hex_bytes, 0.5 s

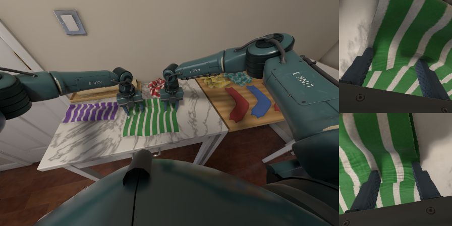R 8 452 434, -1 100 -1, 99 1 15, 49. L -186 452 409, 1 100 1, 95 -1 30, 65. Base. Head -11 49. Camera 1308, 0 75 66, 100 0 0

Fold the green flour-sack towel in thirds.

7087FD8037E97ED7A58DC6BB7B27F27E87F97B966F800800800800800
